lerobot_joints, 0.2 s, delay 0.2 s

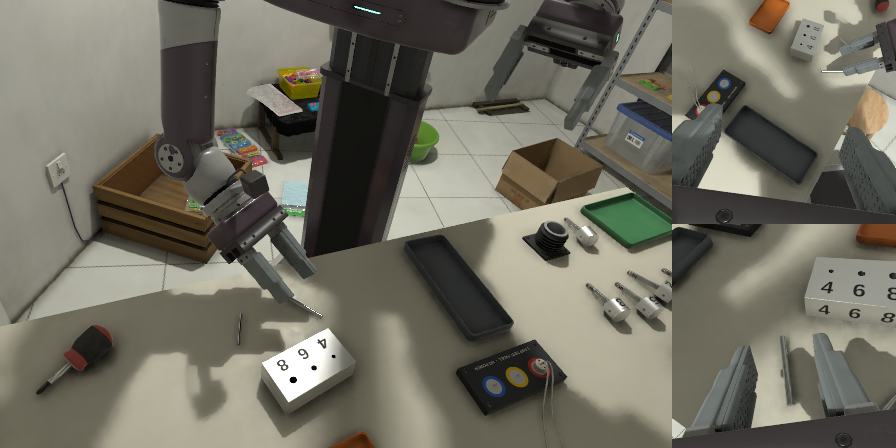R joints -23 82 17 66 106 51 17, 445 153 49, 4 82 -57, 100 -5 0, 46. L joints 85 -4 42 136 80 44 3, 227 341 302, 67 -11 -73, -23 -97 -6, 94. Torso joints 848. Camera 834 349 529, -71 -27 -65, -46 87 14
{"right_j1.pos": -22.7, "right_j2.pos": 82.5, "right_j3.pos": 17.5, "right_j4.pos": 66.0, "right_j5.pos": 105.5, "right_j6.pos": 50.5, "right_j7.pos": 16.6, "right_grip.pos": 49, "left_j1.pos": 84.8, "left_j2.pos": -3.6, "left_j3.pos": 42.2, "left_j4.pos": 135.8, "left_j5.pos": 79.7, "left_j6.pos": 43.7, "left_j7.pos": 2.9, "left_grip.pos": 100, "t1.pos": 847.9}

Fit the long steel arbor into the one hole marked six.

{"right_j1.pos": -23.2, "right_j2.pos": 83.7, "right_j3.pos": 17.3, "right_j4.pos": 64.9, "right_j5.pos": 106.0, "right_j6.pos": 50.4, "right_j7.pos": 16.6, "right_grip.pos": 27, "left_j1.pos": 84.8, "left_j2.pos": -3.6, "left_j3.pos": 42.2, "left_j4.pos": 135.8, "left_j5.pos": 79.7, "left_j6.pos": 43.7, "left_j7.pos": 3.0, "left_grip.pos": 100, "t1.pos": 847.8}
